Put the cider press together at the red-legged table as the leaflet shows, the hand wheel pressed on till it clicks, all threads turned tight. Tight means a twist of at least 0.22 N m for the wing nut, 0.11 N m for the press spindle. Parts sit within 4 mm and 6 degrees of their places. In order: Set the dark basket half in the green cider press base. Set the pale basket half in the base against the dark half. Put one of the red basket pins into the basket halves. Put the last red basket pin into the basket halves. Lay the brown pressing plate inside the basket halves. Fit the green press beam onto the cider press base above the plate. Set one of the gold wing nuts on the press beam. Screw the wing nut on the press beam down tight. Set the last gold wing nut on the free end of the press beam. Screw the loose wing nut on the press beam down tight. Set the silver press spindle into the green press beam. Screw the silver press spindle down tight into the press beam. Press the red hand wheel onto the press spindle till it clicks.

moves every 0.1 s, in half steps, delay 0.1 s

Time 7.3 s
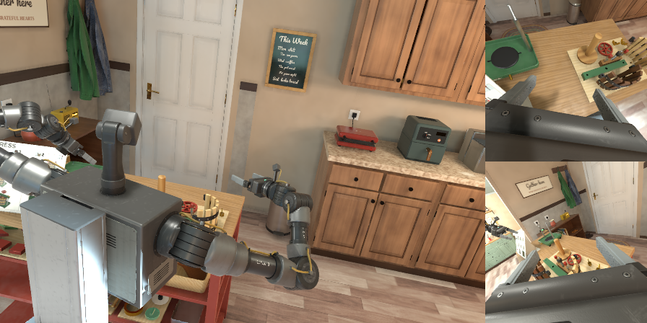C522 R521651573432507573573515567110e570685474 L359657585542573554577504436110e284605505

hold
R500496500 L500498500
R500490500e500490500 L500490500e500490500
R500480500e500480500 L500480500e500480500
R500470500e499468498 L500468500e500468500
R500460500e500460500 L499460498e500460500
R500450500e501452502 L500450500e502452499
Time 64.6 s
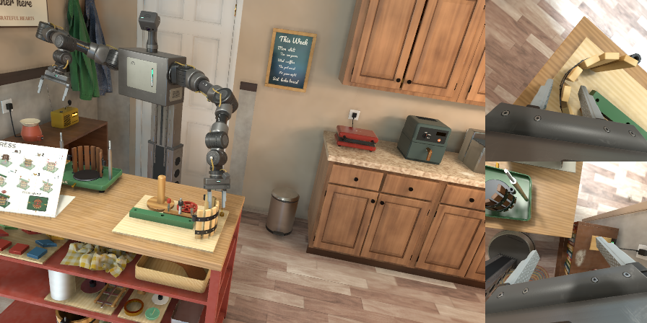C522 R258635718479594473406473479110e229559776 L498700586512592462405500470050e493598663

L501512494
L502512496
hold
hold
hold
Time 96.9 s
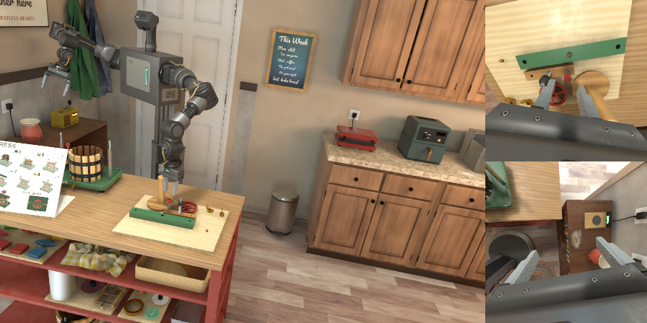C522 R247635746474594478404473499110e231559808 L444695600500600500415500552043e469591644

L497516499
L493534500
L493552500501502502500
L496558498
L499552498
L500538500
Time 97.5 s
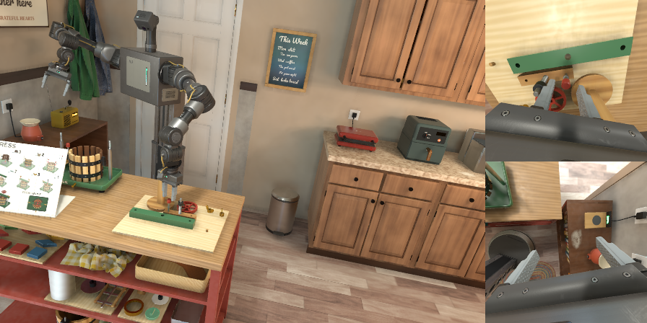C522 R247635746474594478404473499110e231559808 L442704600500600501415499553043e465595642

L501520502
hold
hold
L500500500497500499460
L500500500498500501460
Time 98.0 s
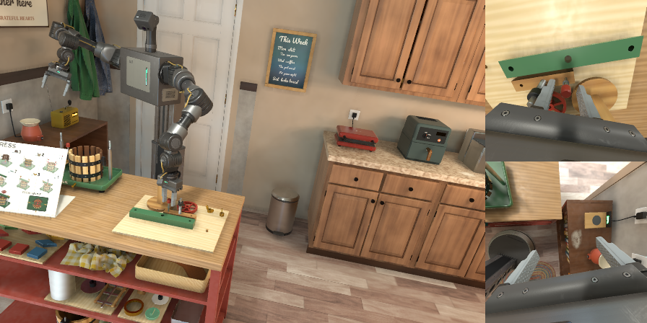C522 R247635746474594478404473499110e231559808 L442709600500600501415499553043e463598642

L500500500500500500460
L500500500500500500466
hold
hold
hold
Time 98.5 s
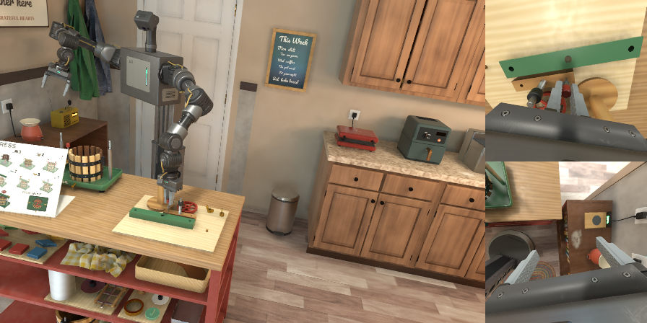C522 R247635746474594478404473499110e231559808 L442709600500600500415500553017e464598642

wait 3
L500480500
L500458500
L498430501
L494412501
L480392505497502499500
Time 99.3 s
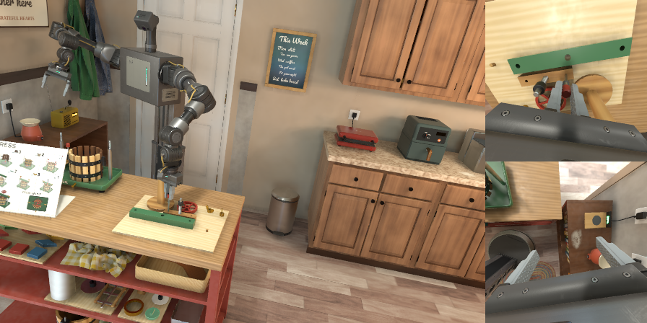C522 R247635746474594478404473499110e231559808 L442700600500600499415500553017e467594643

L460382511494506499500
L433384513482512497500
L409392516469518496500
L391408521458524497500
L379420528457530499500
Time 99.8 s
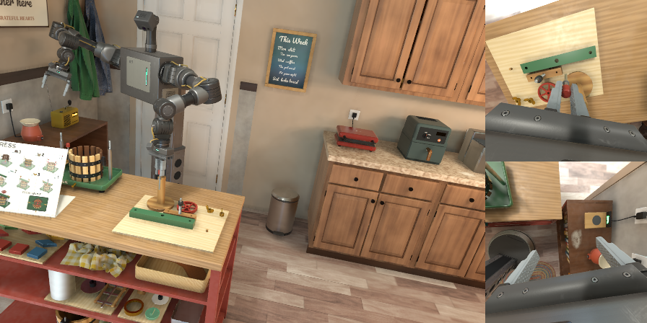C522 R247635746474594478404473499110e231559808 L428673603501599484420510559017e474584647

L369436539469536500500e452466476
L367448547487540498500
L366456557499544498500
L371462566502546496500
L375460575501548497500e402454474
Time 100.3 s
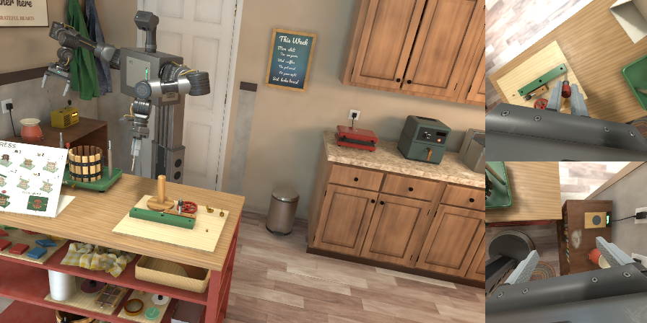C522 R247635746474594478404473499110e231559808 L397659613493594468443522579017e461577641

L381460581500548496500e396440480
L386458589501548497500e390430490
L390462596502546496500e387440497
L397468604509544495500e389450503
L401476610515542491500
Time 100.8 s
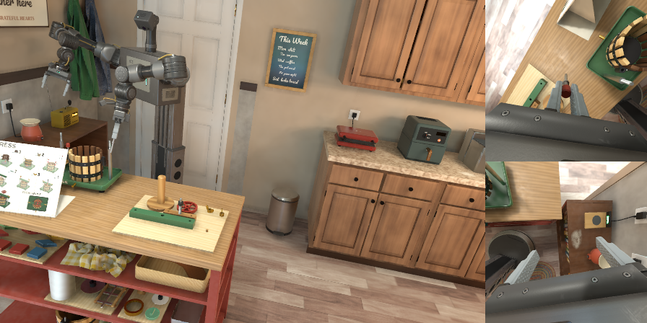C522 R247635746474594478404473499110e231559808 L368649635484595473479524595017e435563636

L411492614528536480500
L421514612534532472500
L435542597531524474500
L448564575522516482500
L467574546511508491500
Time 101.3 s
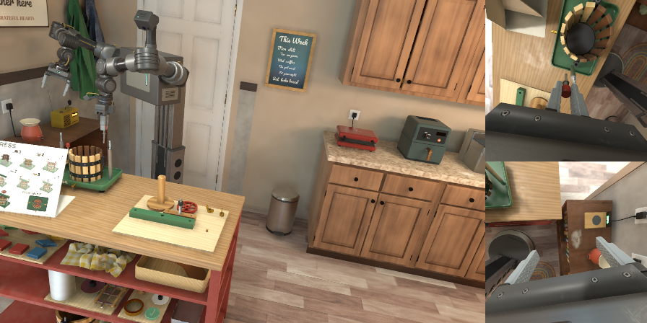C522 R247635746474594478404473499110e231559808 L348652660497600497508503600017e405559639

L484574524e456548501
L496560509e478538499
L502544503
L501526502
L500514500
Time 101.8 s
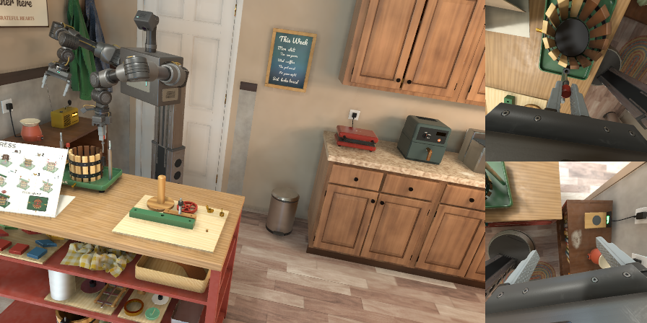C522 R248635746474594478404473499110e231559808 L345667665500600501510499599017e394570639

hold
hold
L502500499
hold
hold
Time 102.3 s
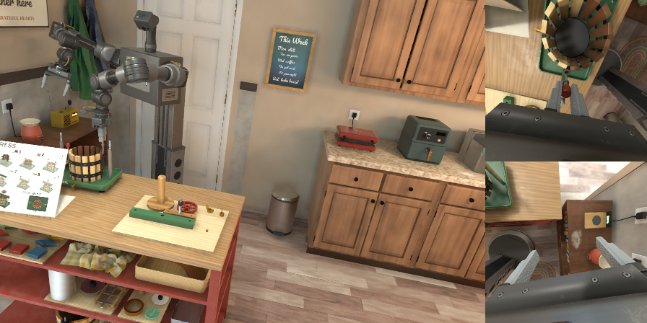C522 R247635746474594478404473499110e231559808 L345668665500600500510500599017e393571639

hold
hold
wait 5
L501502502500502500500
L499506503
L500510504
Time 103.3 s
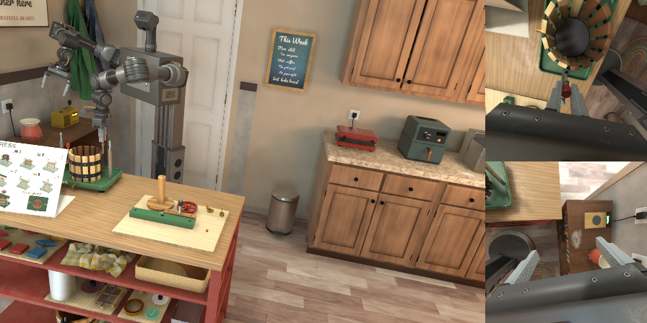C522 R247635746474594478404473499110e231559808 L345668665500600500511500599017e393572639

L502512503
L501512502
L501512502
L500512500
L500514500
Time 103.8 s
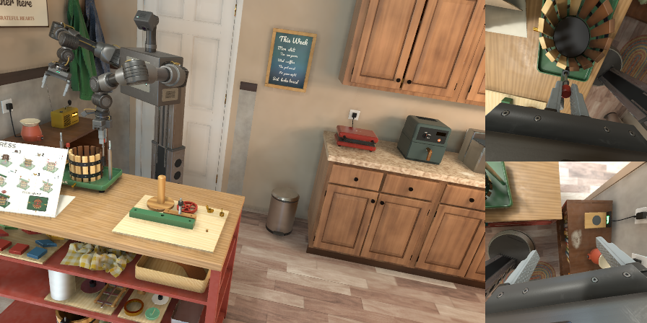C522 R247635746474594478404473499110e231559808 L345671666500600500511500599017e393574639

L500512500
L501512502
L501512502
L501514502
L500512500
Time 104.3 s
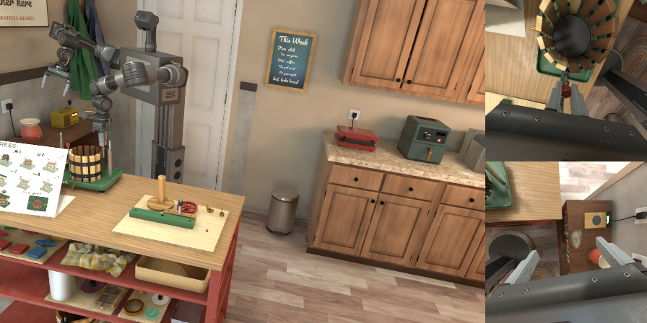C522 R247635746474594478404473499110e231559808 L345674666500600500511500599017e392576639

L500512500
L502512499
L502512499
L500512500
L501512502
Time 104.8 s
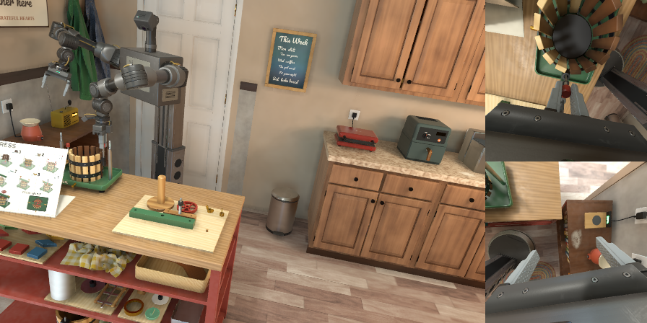C522 R247635746474594478404473499110e231559808 L345678665499600500511500599017e392579639

L501512502
L500512500
L500512500
L500512500
L501514502
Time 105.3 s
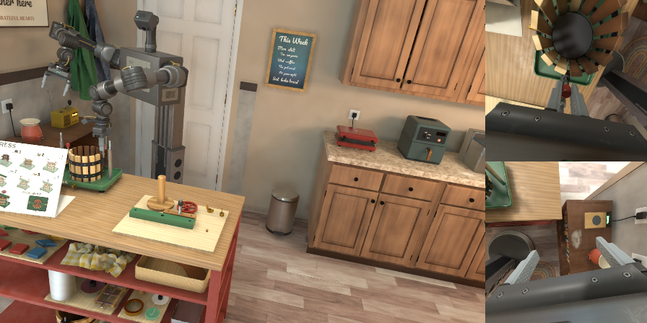C522 R247635746474594478404473499110e231559808 L345681666500600500511500599017e391581639

L501514502
L500512500
L500512500
L500512500
L502512499
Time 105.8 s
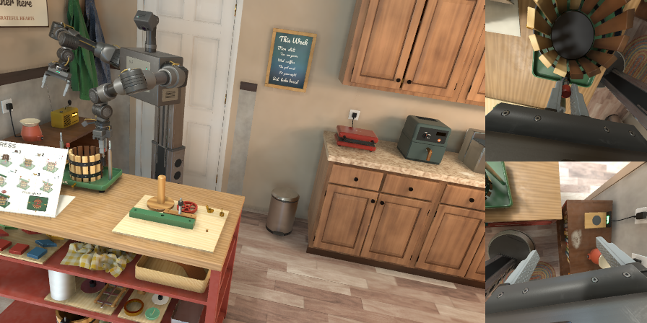C522 R247635746474594478404473499110e231559808 L345684666500600501511500599017e391584639

L502508499
hold
L501502502
hold
hold
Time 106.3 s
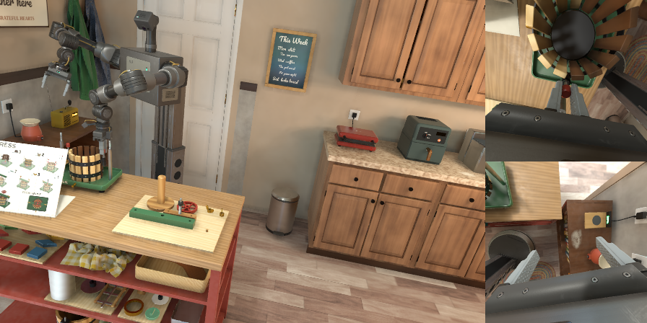C522 R247635746474594478404473499110e231559808 L345685666499600500511500599017e391585639

L500502500500500500516
hold
hold
hold
hold
hold
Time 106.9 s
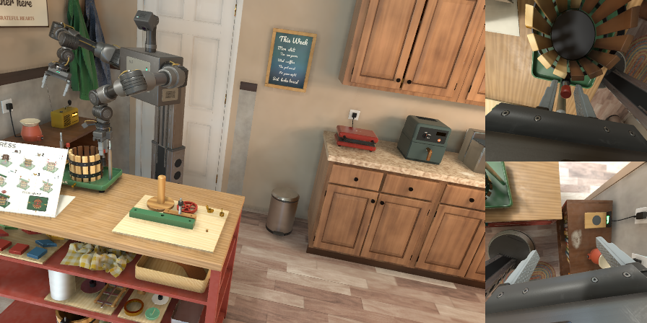C522 R247635746474594478404473499110e231559808 L345686665499600500511500599033e391585639

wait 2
L501482502
L500460500
L502438499e511448498
L503424498e513436502
L517410494500496500500
